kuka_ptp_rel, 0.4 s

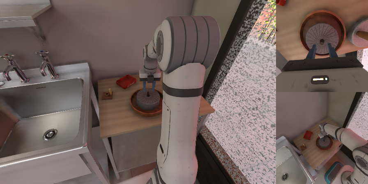R joints 14 16 106 0 58 2, 528 -117 925, -1 0 -100, -27 -96 0, 40. Torso joints 370. Base. Camera 3 124 1409, 71 -24 -66, -31 -95 0

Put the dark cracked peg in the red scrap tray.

PTP_REL {A1 0.02, A2 1.23, A3 0.49, A4 0.01, A5 -1.72, A6 -0.03}
